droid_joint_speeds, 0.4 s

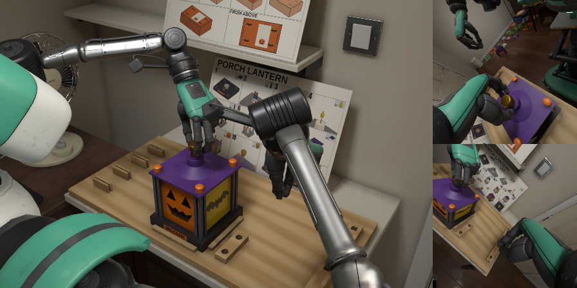R joints 101 83 -63 131 -92 83 -142, 413 -251 1116, 0 1 -100, 98 20 0, 0, tips 15 40 123, 23 48 125, 6 49 124, -10 42 61, -21 40 54. L joints 114 25 -97 72 137 -79 -67, 505 10 1068, 0 1 -100, 38 92 1, 35, tips 14 -22 124, 24 -72 126, 6 -71 125, -10 -42 58, -22 -41 53. Torso joints 241. Base. Camera -119 -508 1556, 69 51 -52, 59 -81 0

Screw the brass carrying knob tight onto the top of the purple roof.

[0.00, -0.01, 0.00, 0.00, -0.01, 0.00, 0.00, 1.00, 0.000, 0.000, 0.000, -0.003, -0.003, 0.000, 0.000, 0.000, 0.000, 0.000, 0.000, 0.000, 0.000, 0.000, 0.000, 0.66, 0.37, -0.63, 1.01, -0.73, 1.22, 2.37, 0.63, 0.000, 0.000, 0.000, -0.003, -0.002, 0.000, 0.000, 0.000, 0.000, 0.000, 0.004, 0.015, 0.002, 0.002, 0.009, 0.001, 0.000, 0.000, 0.000]
